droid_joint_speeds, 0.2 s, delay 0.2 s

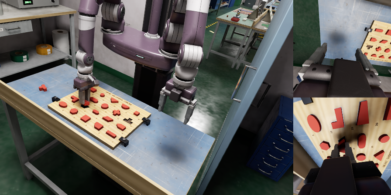R joints -18 26 64 83 27 2 81, 366 -85 54, 9 5 -99, -100 0 -9, 21. L joints 32 27 11 112 0 30 -32, 372 381 235, 1 0 -100, 0 -100 0, 94. Torso joints 797. Base. Camera 953 564 682, -74 -39 -55, -54 83 15

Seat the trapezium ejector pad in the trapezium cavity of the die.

[-0.01, 0.07, 0.12, -0.19, 0.03, 0.00, -0.04, 1.00, 0.00, 0.00, 0.00, 0.00, 0.00, 0.00, 0.00, 0.00, 0.000, 0.000, 0.000, 0.00]
